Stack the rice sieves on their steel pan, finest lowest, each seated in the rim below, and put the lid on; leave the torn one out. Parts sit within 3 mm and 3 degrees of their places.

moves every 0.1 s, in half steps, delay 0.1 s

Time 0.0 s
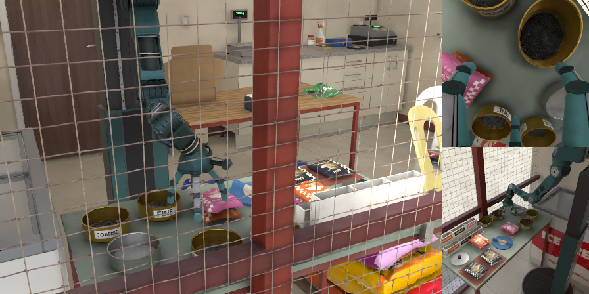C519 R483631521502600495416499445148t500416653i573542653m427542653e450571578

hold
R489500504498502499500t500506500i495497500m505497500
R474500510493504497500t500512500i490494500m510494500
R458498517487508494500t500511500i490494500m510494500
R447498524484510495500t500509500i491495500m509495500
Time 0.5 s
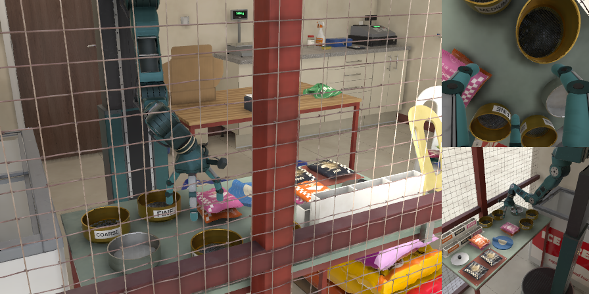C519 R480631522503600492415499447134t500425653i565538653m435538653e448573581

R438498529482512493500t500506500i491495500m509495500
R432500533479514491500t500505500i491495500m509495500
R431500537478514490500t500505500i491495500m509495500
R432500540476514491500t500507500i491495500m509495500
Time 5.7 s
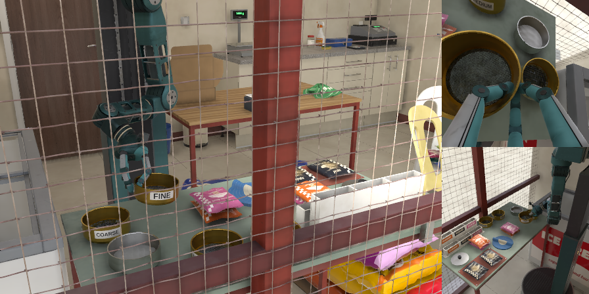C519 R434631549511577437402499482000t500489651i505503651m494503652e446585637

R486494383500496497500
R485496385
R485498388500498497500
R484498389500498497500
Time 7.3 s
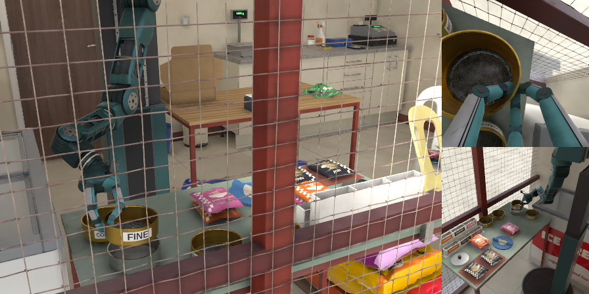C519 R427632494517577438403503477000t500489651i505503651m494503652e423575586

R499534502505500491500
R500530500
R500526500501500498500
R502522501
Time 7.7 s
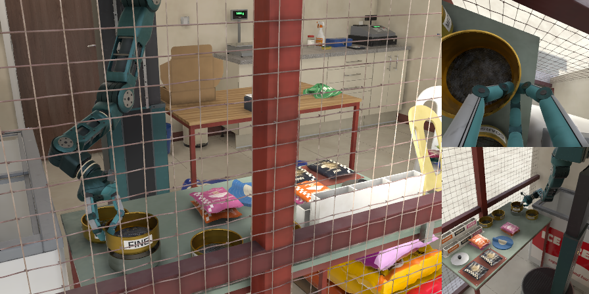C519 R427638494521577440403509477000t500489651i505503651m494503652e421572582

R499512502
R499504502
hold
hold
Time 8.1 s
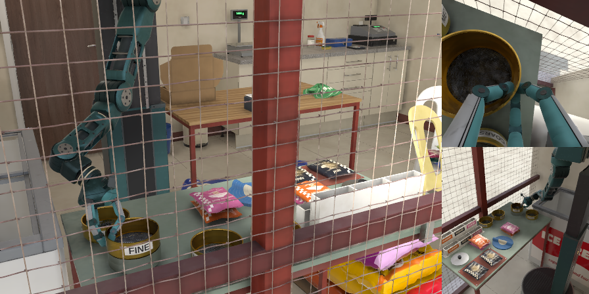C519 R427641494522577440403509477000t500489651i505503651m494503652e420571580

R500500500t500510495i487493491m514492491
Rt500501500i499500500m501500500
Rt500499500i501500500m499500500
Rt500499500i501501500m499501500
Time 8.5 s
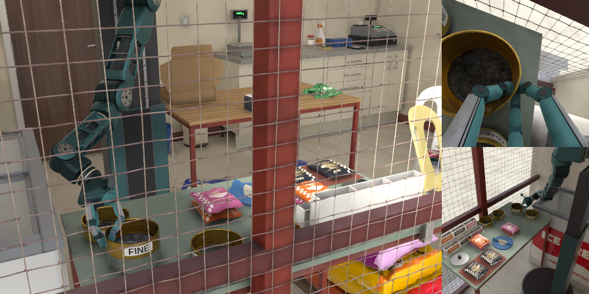C519 R427642494522577440403509477001t500488652i506503651m494504652e420571580

Rt500499499i501501499m499501499
Rt500498499i502501499m498501499
R502500501t500494500i506504500m494504500
Ri507504501
Rt500497501m494503501
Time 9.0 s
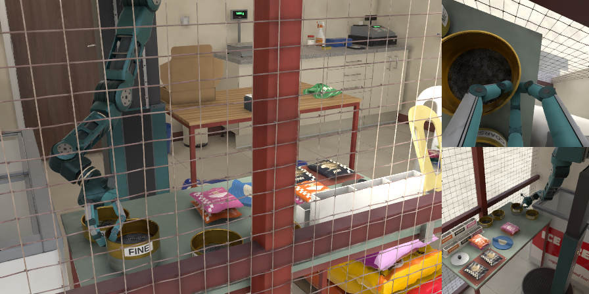C519 R427641494522577440403510477008t500484651i509505651m490506652e420571580

Rt500501501i504502501
R500488500t500499500i505503500m495503500
R500470500t500498500i504502500
R500444500
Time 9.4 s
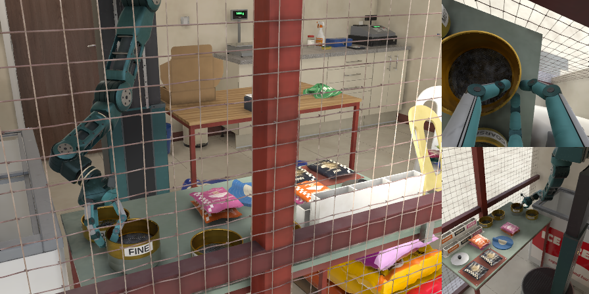C519 R427641494522577440403510477020t500481653i515509652m484509652e420571580

R500422500
R517420498499502502500
R549438493497502503500
R581466489499502504500
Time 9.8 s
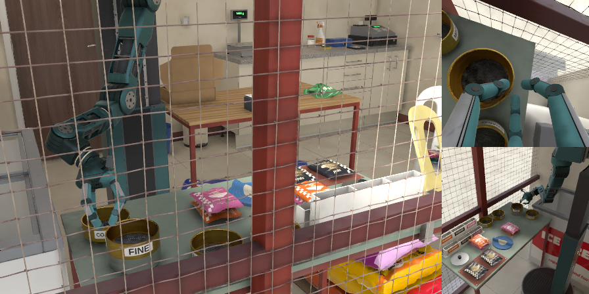C519 R428627494521577440403509478025t500479652i518510652m481511652e422575585

R600490488498502506500
R607504492498504506500
R609508498496504505500
R607508502496504505500
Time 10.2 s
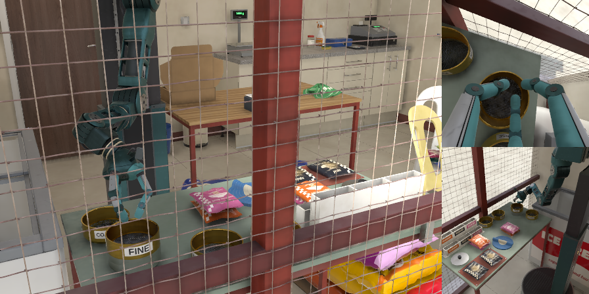C519 R446623492517577439402505480026t500479652i518510652m481511652e431578588

R606514506498502506500
R599522505498502506500
R586538505
R567546503
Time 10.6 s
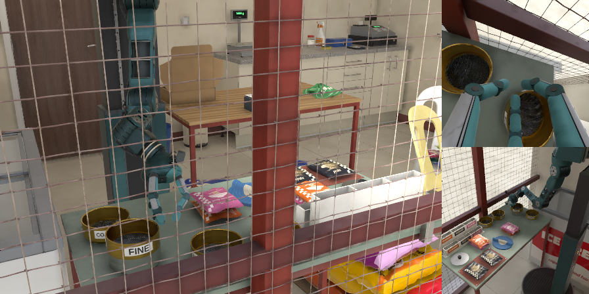C519 R468626492512577437402500482026t500479652i518510652m481511652e440579591

R546544501
R526530500
R510514500
hold
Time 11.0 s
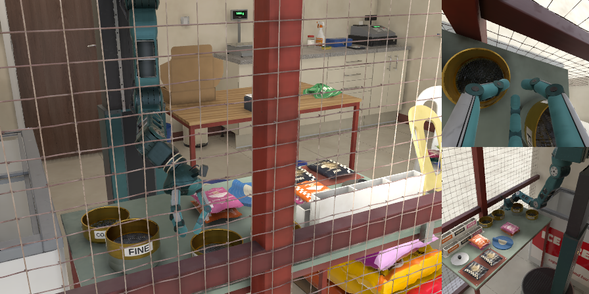C519 R478635493511577437402500482026t500479652i518510652m481511652e444578590

hold
R500516500
R500534500
R500548500
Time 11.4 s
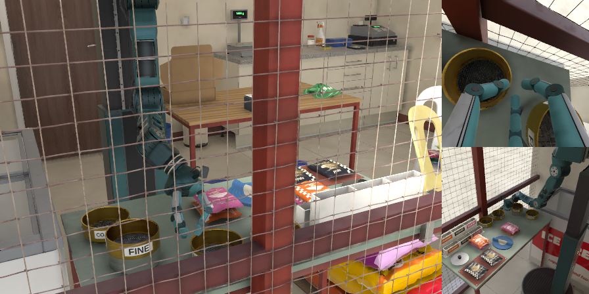C519 R479636493512577437402500482026t500479652i518510652m481511652e444578589

R500550500
R502550501
R500540500
R500524500
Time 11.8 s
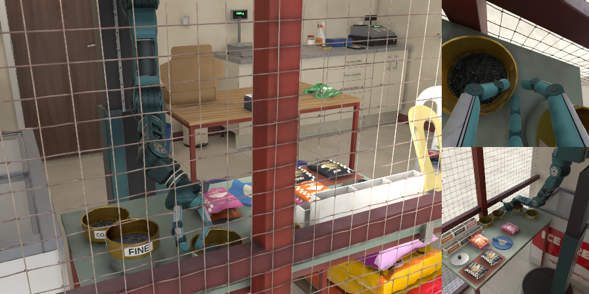C519 R479646493512577437402500482026t500479652i518510652m481511652e444576586

hold
hold
hold
Rt500505500i496498500m504498500
hold
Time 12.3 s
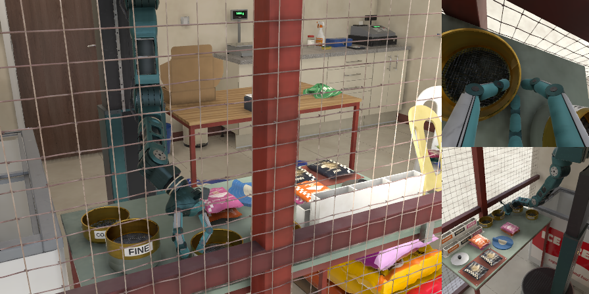C519 R479649492512577437402500482026t500479652i518510652m481511652e445575584

Rt500505500
Rt500505500i496498500m504498500
Rt500505500i496498500m504498500
Rt500505500i496498500m504498500
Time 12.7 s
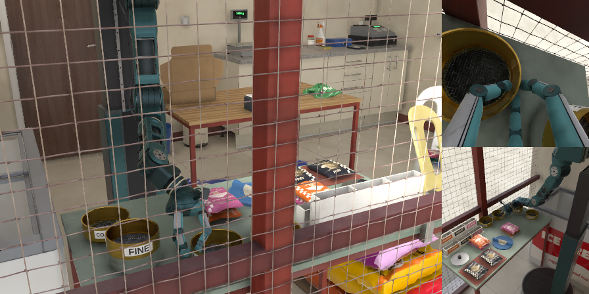C519 R479649493512577437402500482016t500485652i514508652m485509652e445575584

Rt500500499i496498500m504498500
Rt500499500i496498500m504498500
Rt500498500i496498500m504498500
Ri496497500m505497500
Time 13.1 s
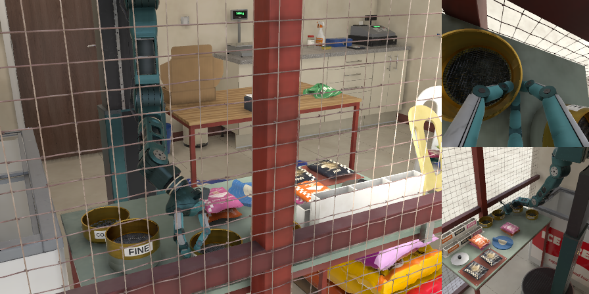C519 R479649493512577437402500482008t500487652i510506653m489506653e445575584

Ri495497500m505497500
Ri497498500m503498500
Rt500509496i490494493m510494493
Rt500517491i480489484m520489484
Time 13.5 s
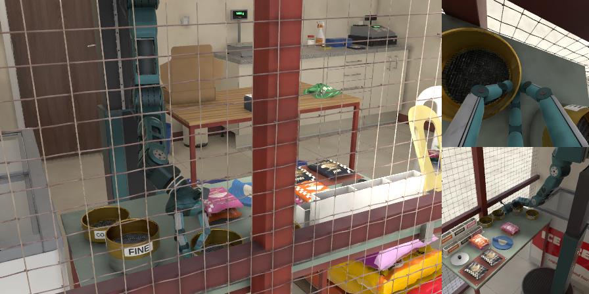C519 R479649493512577437402500482004t500486653i507504654m493504654e445575584

Rt500522487i474485477m526485477
hold
R500488500
R500468500
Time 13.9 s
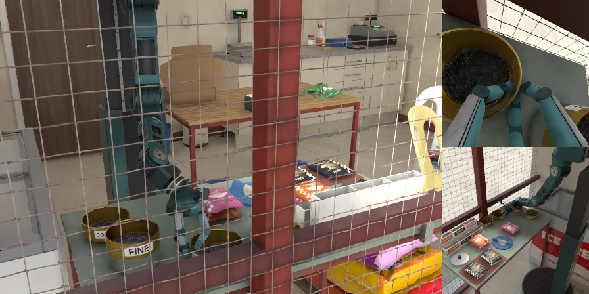C519 R479649493512577437402500482000t500489651i505503651m494503651e445575584

R500442500
R500420500
R489406501500502500500
R467404499498504499500
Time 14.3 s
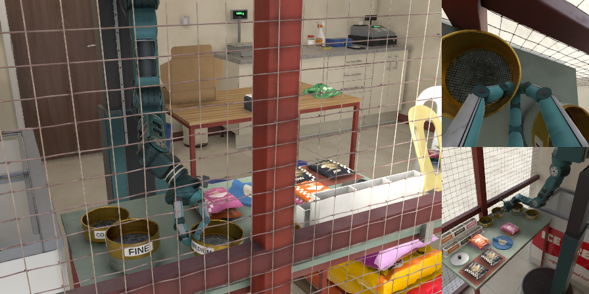C519 R479639493512577437402500482000t500489651i505503651m494503651e444578589

R441420496500506497500
R417446495501508496500
R400464496501508496500
R393476501500508497500
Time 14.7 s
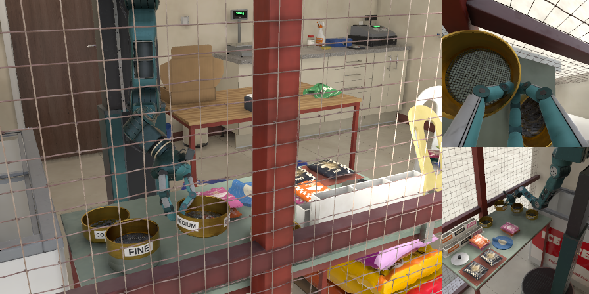C519 R468623492510577437401501486000t500489651i505503651m494503651e440579592

R394482507500510497500
R395486513500510497500
R398492515500510497500
R404502517501508496500
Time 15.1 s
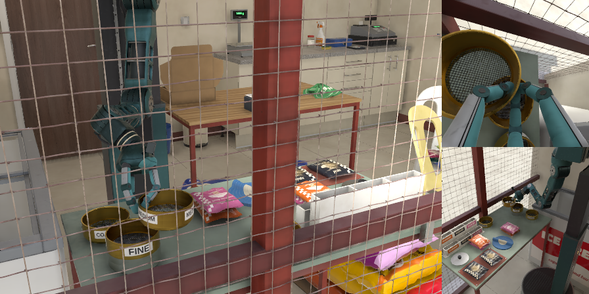C519 R446619493508577436400503492000t500489651i505503651m494503651e433580594

R418510516500508497500
R437514514501506498500
R461512510501504498500
R483504505
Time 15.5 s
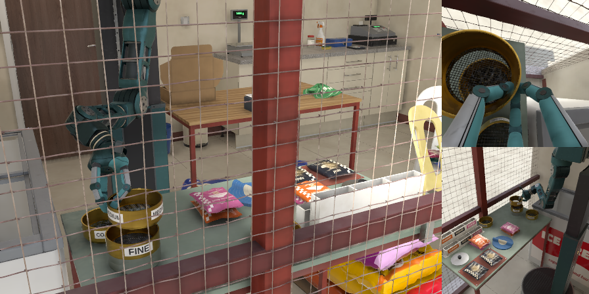C519 R429620497506577436400505497000t500489651i505503651m494503651e428580596

R497500500500502500500
hold
hold
R500516503500500497500
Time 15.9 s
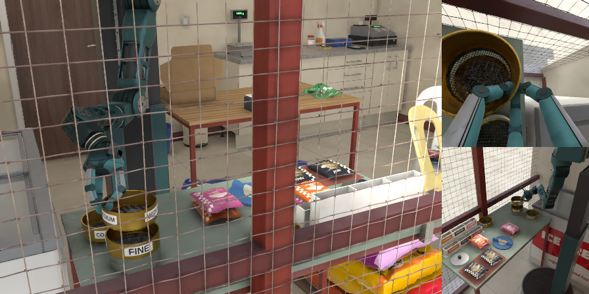C519 R427621497505577436400505498000t500489651i505503651m494503651e428580596

R502532504
R502538504
R502530501501500498500
R502526501
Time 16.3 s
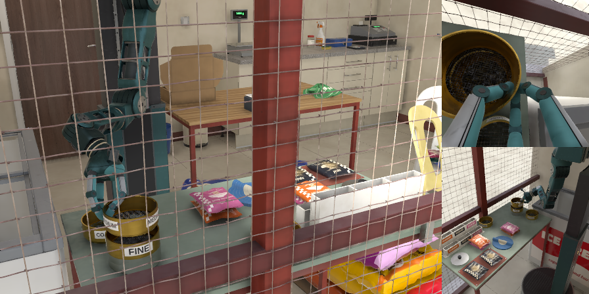C519 R427626497506577436400506498000t500489651i505503651m494503651e428581596

R500522500
R499514502
hold
hold
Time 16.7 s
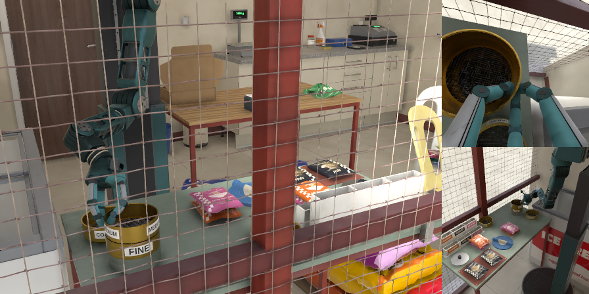C519 R427631497506577437400507498000t500489651i505503651m494503651e427580596

hold
Rt500516492i481489486m520489486
Rt500505498i493496496m507496496
Rt500499500i501500500m499500500
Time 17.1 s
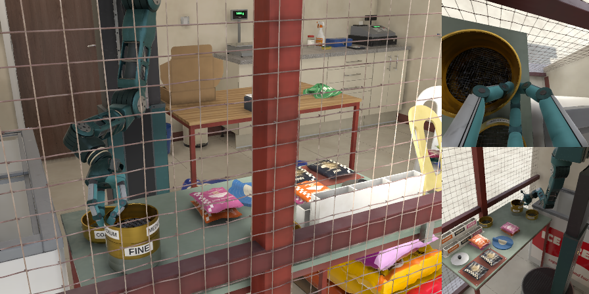C519 R427631498506577437400507498000t500489651i505503651m494503651e427580596

hold
Rt500499499i501501499m499501499
Rt500498499i501501499m498501499
Rt500495500i505503500m495503500
